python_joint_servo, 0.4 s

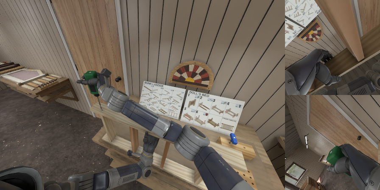R joints -24 74 -59 62 7 -24 138, 492 385 1378, -8 100 1, 100 8 5, 1, tips 13 25 127, 23 46 112, 4 36 104, -12 45 115, -40 76 104. L joints 26 24 -94 61 52 90 143, 450 52 1155, 0 2 100, -98 19 0, 63, tips 16 -8 124, 22 -86 125, 4 -86 125, -12 -86 122, -27 -80 109. Torso joints 727. Base. Head 12 36. Camera 118 18 1605, 79 17 -59, 21 -98 0
right.servo_j([-0.424, 1.288, -1.029, 1.080, 0.124, -0.425, 2.401])
right.gripper.move(0.001)
right.move_thumb(0.013, 0.025, 0.127)
right.move_index(0.023, 0.046, 0.112)
right.move_middle(0.004, 0.036, 0.104)
right.move_ring(-0.012, 0.045, 0.115)
right.move_little(-0.040, 0.076, 0.104)
left.servo_j([0.460, 0.414, -1.634, 1.065, 0.910, 1.567, 2.500])
left.gripper.move(0.063)
left.move_thumb(0.016, -0.008, 0.124)
left.move_index(0.022, -0.086, 0.125)
left.move_middle(0.004, -0.086, 0.125)
left.move_ring(-0.012, -0.086, 0.122)
left.move_little(-0.027, -0.080, 0.109)
torso.move(0.727)
base.move(0.000, 0.000, 0.000)
head.move(0.208, 0.628)

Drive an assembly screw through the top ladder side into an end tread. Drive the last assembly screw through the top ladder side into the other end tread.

right.servo_j([-0.442, 1.252, -0.991, 1.070, 0.057, -0.411, 2.430])
right.gripper.move(0.000)
right.move_thumb(0.012, 0.050, 0.122)
right.move_index(0.019, 0.037, 0.107)
right.move_middle(0.002, 0.023, 0.089)
right.move_ring(-0.011, 0.040, 0.113)
right.move_little(-0.040, 0.075, 0.105)
left.servo_j([0.468, 0.413, -1.637, 1.074, 0.909, 1.559, 2.498])
left.gripper.move(0.048)
left.move_thumb(0.022, -0.071, 0.097)
left.move_index(0.021, -0.049, 0.117)
left.move_middle(0.005, -0.066, 0.121)
left.move_ring(-0.012, -0.078, 0.121)
left.move_little(-0.027, -0.081, 0.109)
